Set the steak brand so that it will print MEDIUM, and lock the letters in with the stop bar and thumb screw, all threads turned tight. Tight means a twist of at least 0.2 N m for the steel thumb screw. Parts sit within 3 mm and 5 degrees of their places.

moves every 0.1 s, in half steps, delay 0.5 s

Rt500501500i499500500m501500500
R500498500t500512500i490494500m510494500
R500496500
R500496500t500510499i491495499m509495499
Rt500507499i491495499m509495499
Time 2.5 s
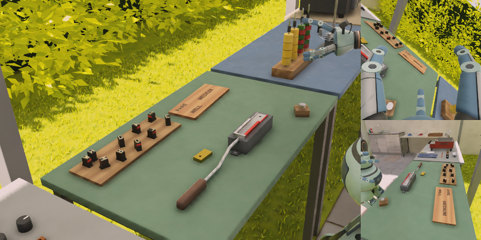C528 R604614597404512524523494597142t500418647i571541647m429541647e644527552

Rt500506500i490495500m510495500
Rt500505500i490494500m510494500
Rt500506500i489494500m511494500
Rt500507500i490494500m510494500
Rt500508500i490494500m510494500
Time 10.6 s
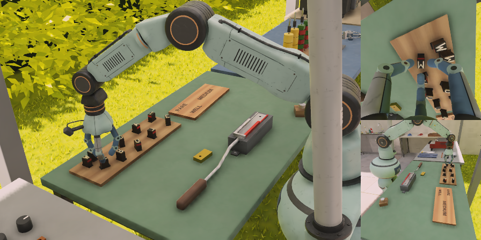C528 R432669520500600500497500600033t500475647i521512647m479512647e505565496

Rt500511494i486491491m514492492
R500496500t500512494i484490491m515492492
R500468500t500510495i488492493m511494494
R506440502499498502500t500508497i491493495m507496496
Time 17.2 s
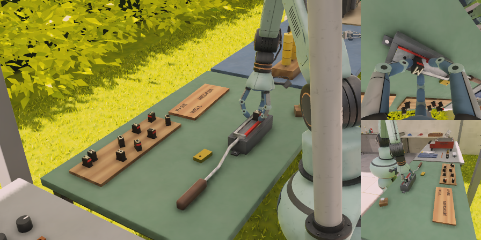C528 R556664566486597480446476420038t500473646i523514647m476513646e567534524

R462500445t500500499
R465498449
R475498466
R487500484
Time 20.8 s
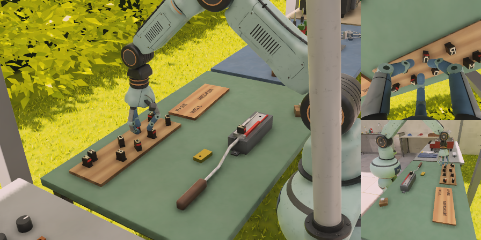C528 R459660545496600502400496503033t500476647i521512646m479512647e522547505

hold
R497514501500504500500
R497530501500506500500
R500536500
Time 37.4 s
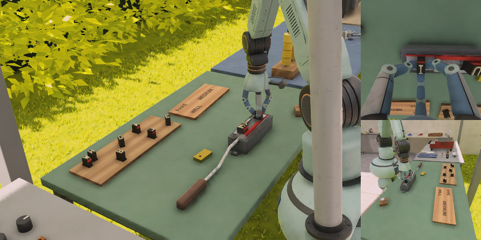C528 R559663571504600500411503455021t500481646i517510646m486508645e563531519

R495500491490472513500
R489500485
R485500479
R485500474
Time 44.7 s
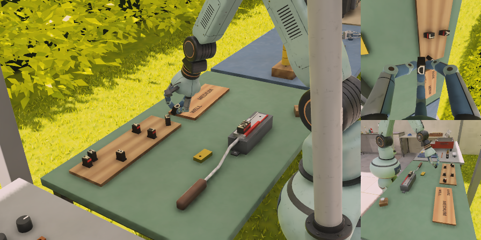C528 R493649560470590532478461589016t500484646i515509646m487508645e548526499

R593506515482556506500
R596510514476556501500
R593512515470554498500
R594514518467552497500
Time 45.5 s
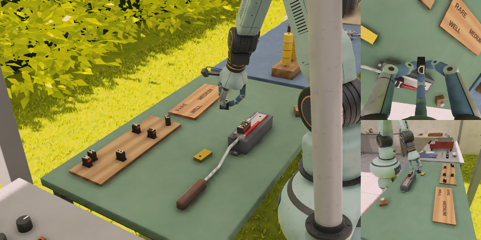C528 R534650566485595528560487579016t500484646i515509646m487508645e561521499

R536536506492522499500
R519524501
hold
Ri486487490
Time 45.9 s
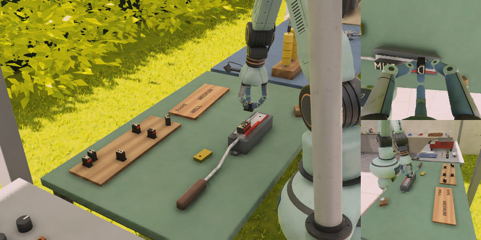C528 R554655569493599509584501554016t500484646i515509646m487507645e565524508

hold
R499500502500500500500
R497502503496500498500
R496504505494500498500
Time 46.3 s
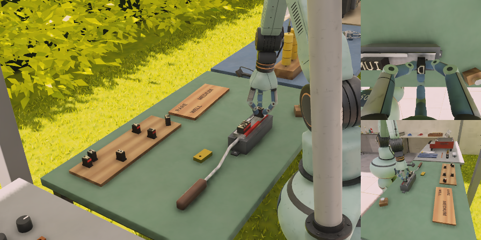C528 R561661570494600504591504542016t500484646i515509646m487507645e567528516

R497508503496500498500
R498510499
R500510500
R500508500
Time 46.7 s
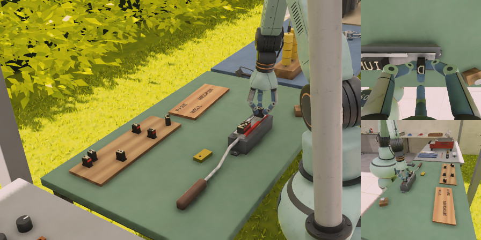C528 R561661570495600504591503542016t500484646i515508646m487507645e567528516

R500504500
R500504500i486487491m509494495
hold
hold
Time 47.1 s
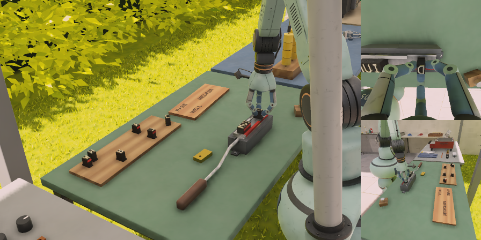C528 R560663570496600501591504542016t500484646i515508646m487507645e567530518

Rt500507497i493493496m505497498
R500502500t500501500i499500500m501500500
R500500500t500498500i502501500m498501500
R499500502498504499500t500496500i503502500m496502500
R497502501490520502500t500490499i508504499m491505500
R497502501481536503500t500490500i508504500m492505501
R499502502479544504500t500494500i505503500
R497502501479546504500m497502501
R497502501477546503500
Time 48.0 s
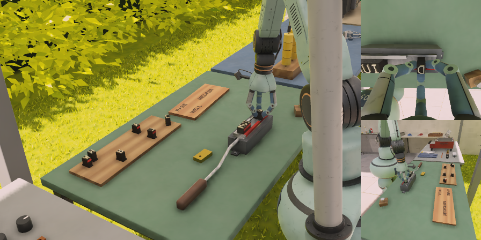C528 R561663570495600501591504542019t500483647i516509647m486508645e567530518

R496502500479542504500
R494502493486528503500
R489500485
R483500478
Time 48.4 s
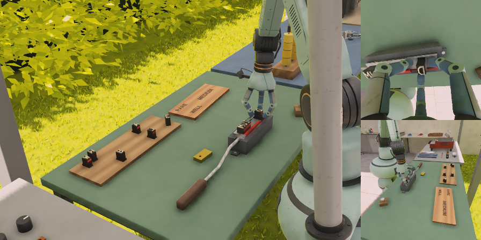C528 R560664570493599491598509520037t500473646i524513646m478513646e567533522

R479500472
R477500467
R473500461
R467500454i499499500
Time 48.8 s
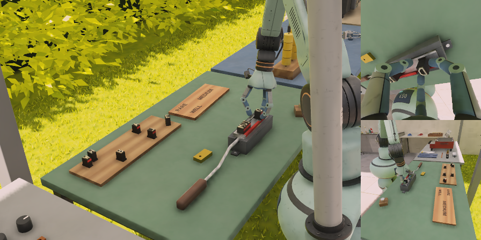C528 R559664569486597480599512490038t500473646i524513646m477513646e569536526

R462500450
R472500462
R487500479
R496500494500500500500
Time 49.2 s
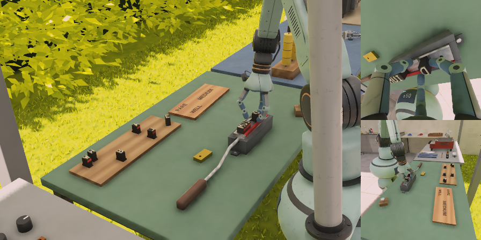C528 R555664564486597480599512489038t500473646i524514646m477513646e567534523

hold
Ri499500500
hold
R500496500
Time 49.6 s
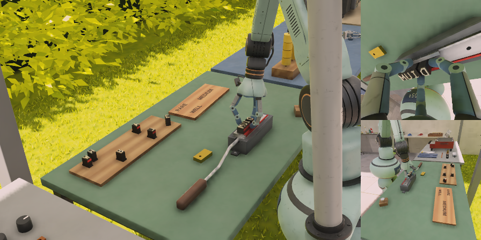C528 R548664554486597480599512489038t500473646i524513646m477513646e563531518

R500472500500498500500t500504499i495497498m505497498
R496448500502494501500t500508497i489494496m510494496
R479450509514480504500t500512496i484490493m515491493
R460466518528464505500t500508497i487493494m511494495
R452482521537458505500t500507498i492495497m508495497
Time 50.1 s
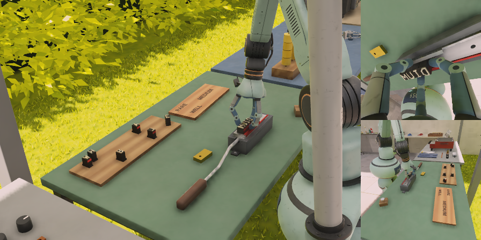C528 R547664554486597480599512489038t500473646i524514647m477513646e563531518

R451490519544456503500t500492504i510506506m489506506
R454492518549454503500
R456494516547454502500i511506505
R457498519544454499500
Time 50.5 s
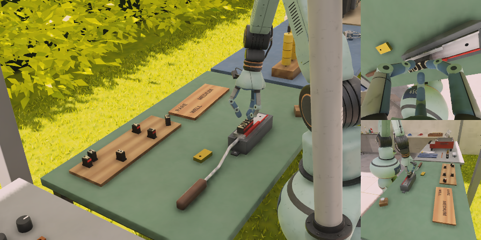C528 R546656554486598484599514497020t500480644i515509643m486508643e564526511

R455498520541450495500
R452498521534446490500m499501500
R454500522527444487500
R451500523520440484500
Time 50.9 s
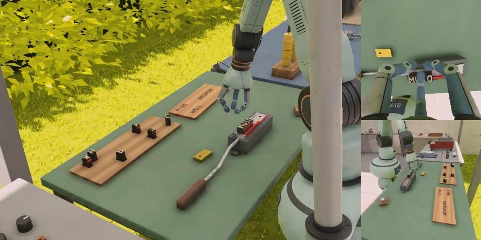C528 R535653559485598510594511534023t500478646i516510645m484509645e561522502

R451498525516438483500
R451500525515438480500
R451500523515440480500
R451502523517440481500
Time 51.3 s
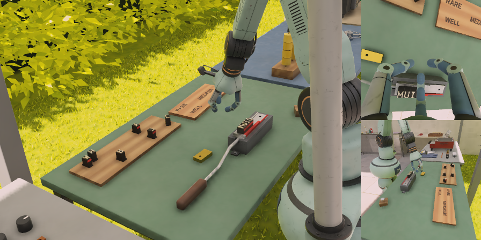C528 R526652564480593532575493566032t500476647i521512647m479512647e559522500

R451502523517440481500
R451504523515442480500
R453504524515442480500
R451506525508440480500
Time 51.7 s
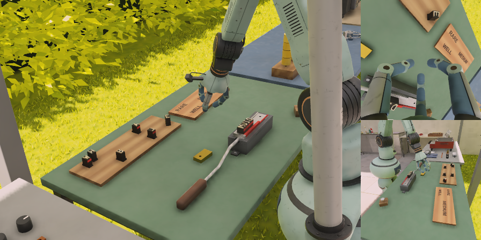C528 R515652569477591535536475590033t500476647i521512647m479512647e554525503

R451508525499442476500
R450508527493444471500
R452510528486446470500
R452512528482446471500
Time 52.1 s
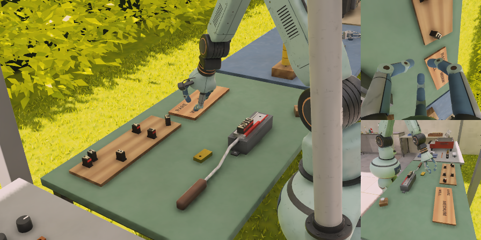C528 R505653574475590535490462592033t500476647i521512647m479512647e550528507

R452516526479448472500
R455522525480452474500
R460524522484460480500
R470528516490466487500
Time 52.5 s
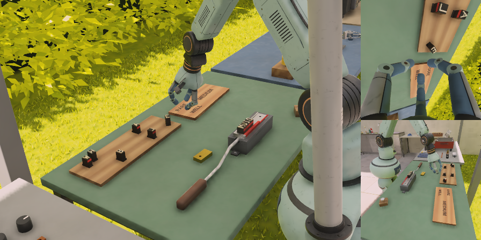C528 R494655579479594526445467576033t500476647i521512647m479512647e544535512

R481530509495474491500
R491518505499486497500
hold
R500498500500500500500
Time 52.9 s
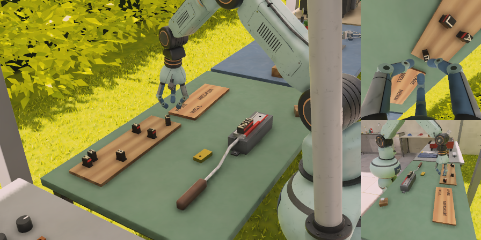C528 R484658584493600506415491551033t500476647i521512647m479512647e534550523

hold
hold
R498516499500502500500
R498532499500506500500
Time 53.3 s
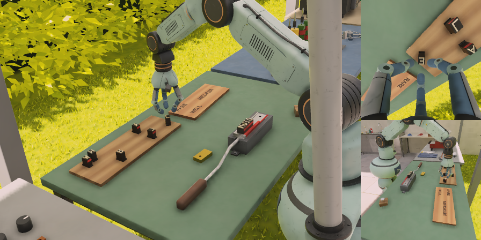C528 R480664586500600500406500534033t500476647i521512647m479512647e529561527

R498538499
R500534500t500505500i495497500m504497500
R500526500
R500516500t500505500i495497500m504497500
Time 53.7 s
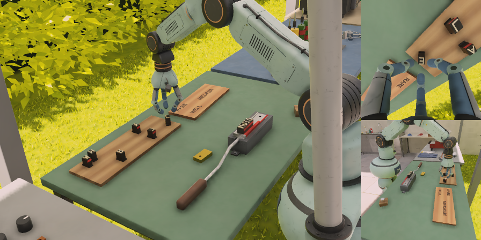C528 R480664586500600500406500534033t500476647i521512647m479512647e529561527

R501508498t500505500i495497500m505498500
Rt500505500i496498500m505498500
R500500500t500502499i496498498m503499499
Rt500507496i491494494m507495495
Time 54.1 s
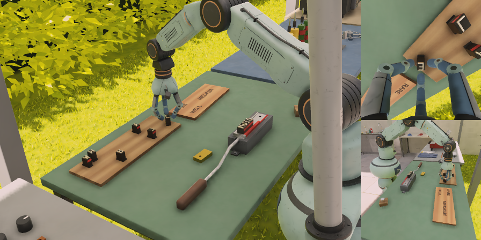C528 R479671586500600500407501536031t500477647i521512647m480512647e528565529

R500496500t500508496i490493494m508495495
R500472500t500508496i490493494m508495495
R503444499502502501500t500508496i490493494m508496496
R517432496506516507500i490492494
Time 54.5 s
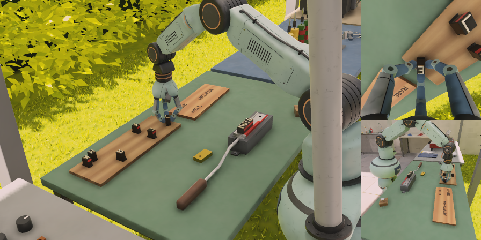C528 R480673586500600500407500536019t500482647i515509648m485509647e527566529

R532430492512532514500t500509496m509496496
R548442488519540521500t500510495i488491493m510495495
R561456484525546528500t500511495i486490492m512494494
R569468481526550530500t500512494i486489491m512493493
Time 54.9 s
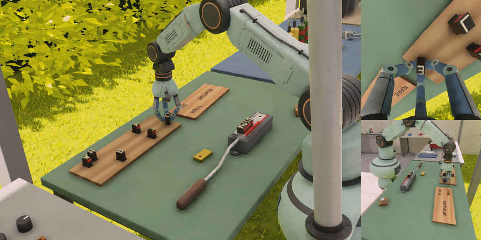C528 R479671586500600500407500536017t500483646i514509646m486508645e528564528

R569478481522548531500
R570484482516552530500
R572486482508556527500
R574490483497558523500
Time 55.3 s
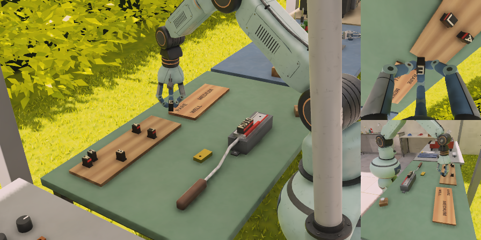C528 R485657585492599509416488553016t500483646i514509646m487508645e536548521

R573492485490558520500
R573494485486560518500
R573496485487560516500
R573500485487560516500
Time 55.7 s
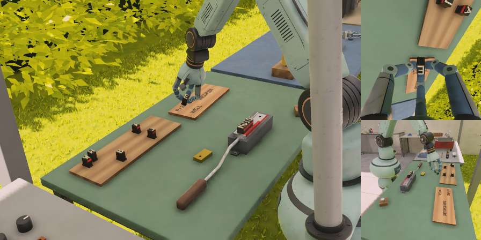C528 R500651582477592532447461576016t500483646i514508646m487507645e548532511

R573502485489558517500
R576504484487560516500
R575506486483560515500i486488491m511494494
R573508487476556510500
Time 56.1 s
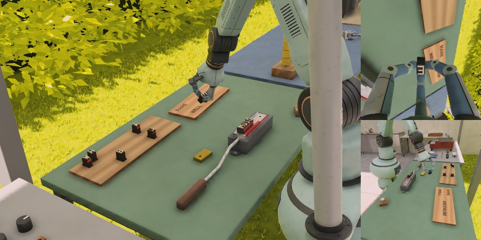C528 R516649579478590537491460591016t500483646i514508646m487507645e555526506

R573510487470554505500
R574514488465554501500
R569518490464550498500
R562524491466544499500
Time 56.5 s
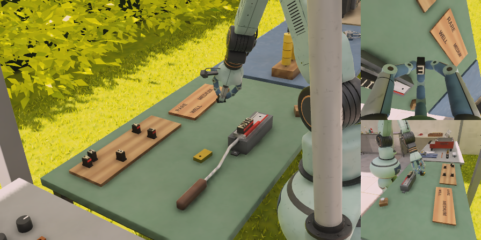C528 R532649576483591537537471588016t500483646i514508646m487507645e560523503

R556530491472538499500
R540534493485530500500
R524534495491522501500
R510520498496512500500
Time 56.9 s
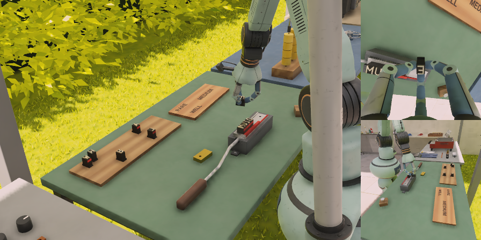C528 R548652573490597523571491569016t500483646i514508646m487507645e564523505

hold
hold
R500500500
hold
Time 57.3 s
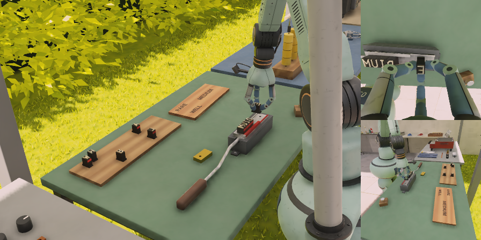C528 R560658570494600505588503547016t500483646i514508646m487508645e567527513

R499504502498500499500
R498506504496500498500
R498508504i486487491m510494495
R499510502
R500510500
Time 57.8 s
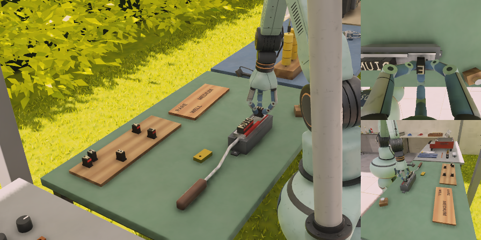C528 R561661570494600504591504542016t500483646i514508646m487508645e567528516

R500508500
R499506497
hold
hold
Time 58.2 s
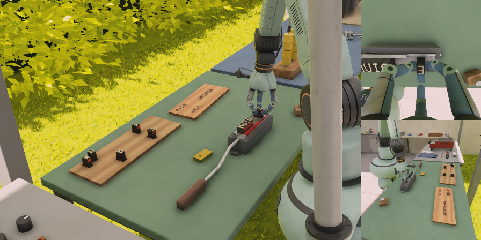C528 R561662570495600502591504542016t500483646i514508646m487508645e567529517

Rt500510495i489490493m507496496
R500502500t500503499i496497498m502499499
Rt500499500i501500500m499500500
R498500499498502499500t500497500i503501500m497501500
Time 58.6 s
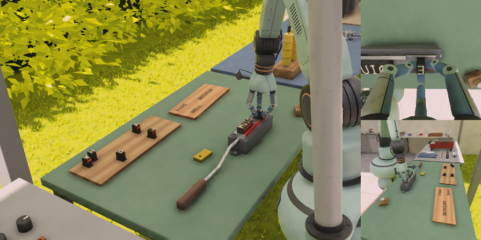C528 R561664571495600502591504542016t500483646i514508646m488507645e567530519

R498500499491518501500t500495500i504502500m496502500
R497502501481536503500t500491500i508505500m491505501
R497502503477546503500t500493500
R497502503477548503500i504503500
R497500501477546503500
R496500498479542504500
R494502493486526503500
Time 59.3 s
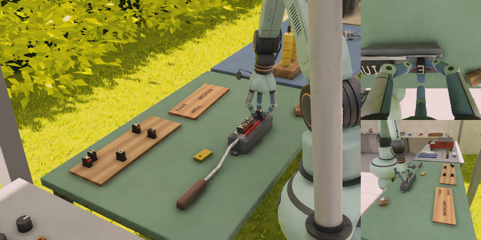C528 R561663570495600500593505537022t500480646i517509646m485509645e567531519

R491502485m499500500
R484500480
R483498478500500500500
R482500475
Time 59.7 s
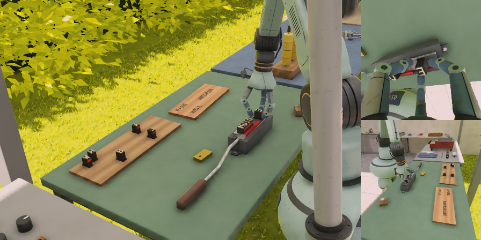C528 R560664570490598485599511502037t500473646i523513646m478513646e568535525

R481500473
R475500466
R473500461
R480500470
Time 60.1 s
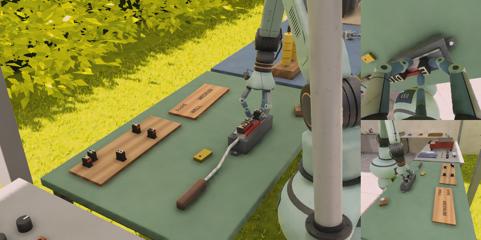C528 R557664568486597480599512490038t500473646i524514646m477513646e568535525

R489500485
R494500493
hold
R500500500i499499500
